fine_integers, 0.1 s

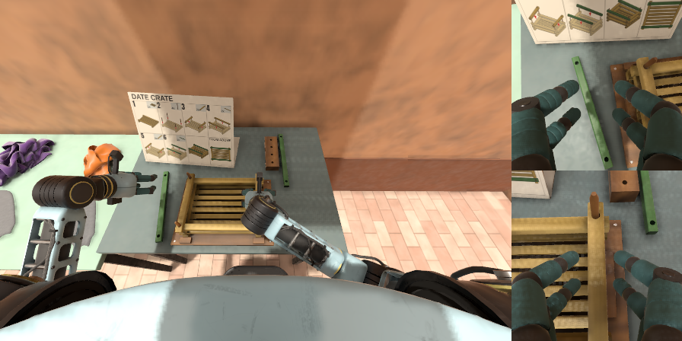R 385 -9 909, 59 -1 -81, -2 -100 0, 37, tips 19 -27 131, 19 27 131, -19 28 131, -19 -28 131. L 401 360 985, 57 -9 -82, -15 -99 0, 38, tips 19 27 131, 19 -27 131, -19 -27 131, -19 27 131. Base. Head 0 57. Camera 121 2 1488, 54 0 -84, 0 -100 0
38453,-943,90949,29853,-274,9664,3724,1860,-2678,13081,1857,2666,13099,-1857,2776,13125,-1857,-2764,13132,40148,35956,98496,29445,-2149,9274,3790,1856,2708,13125,1857,-2702,13083,-1857,-2711,13087,-1857,2703,13085,0,0,0,-10,10012

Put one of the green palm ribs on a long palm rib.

38501,-949,92252,29853,-275,9670,3832,1860,-2722,13056,1857,2734,13079,-1857,2719,13156,-1857,-2757,13129,40145,35966,98491,29452,-2151,9265,3808,1856,2651,13089,1857,-2747,13097,-1857,-2759,13058,-1857,2699,13091,-4,1,-1,-19,10012
